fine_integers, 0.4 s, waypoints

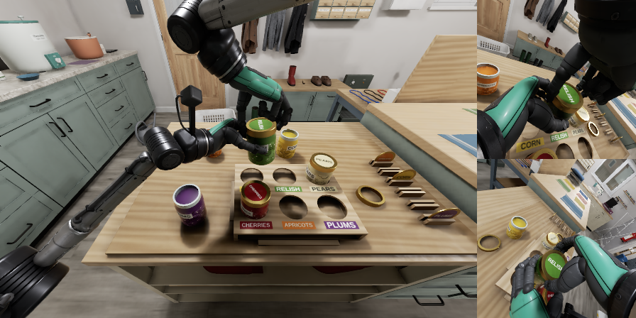R 513 -53 243, 0 -9 -100, 15 -98 9, 66, tips 14 5 124, 24 86 126, 6 86 125, -10 43 56, -22 42 51. L 510 -52 203, 1 -93 -37, -100 -1 0, 65, tips 15 -8 125, 21 -88 125, 4 -88 125, -13 -85 121, -27 -84 109. Base. Head 0 30. Camera 180 0 435, 75 0 -67, 0 -100 0
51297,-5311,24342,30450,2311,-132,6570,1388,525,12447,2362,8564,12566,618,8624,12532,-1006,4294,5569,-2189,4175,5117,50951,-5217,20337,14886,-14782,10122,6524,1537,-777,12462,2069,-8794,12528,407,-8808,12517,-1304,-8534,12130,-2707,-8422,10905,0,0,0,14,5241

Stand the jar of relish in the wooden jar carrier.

51110,-5289,24434,30518,1598,-224,5079,1667,2016,12439,2295,8020,12556,636,7922,12431,-1020,4253,5590,-2125,4094,5180,50826,-5257,20400,14894,-14816,10139,5056,1688,-3968,11962,1997,-6858,12351,360,-7790,12361,-1269,-8113,12115,-2703,-8407,10908,2,5,2,18,5244
